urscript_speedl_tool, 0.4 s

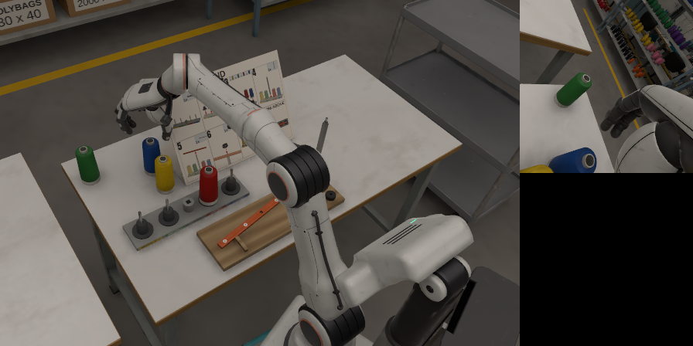R -241 961 1005, 4 99 17, -96 -1 26, 85, tips 21 13 176, 34 119 178, 9 119 178, -14 57 93, -30 55 84. Base. Camera 1890, 6 74 67, 100 -8 0

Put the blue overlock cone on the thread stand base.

speedl(in_tool([0.016, -0.010, 0.122, 0.00, 0.00, 0.00]), a=5)
rq_move(127)
set_thumb([0.000, 0.011, 0.000])
set_index([0.000, -0.016, 0.000])
set_middle([0.000, -0.016, 0.000])
set_ring([0.000, 0.000, 0.000])
set_little([0.000, 0.000, 0.000])
set_base([0.000, 0.000, 0.000])
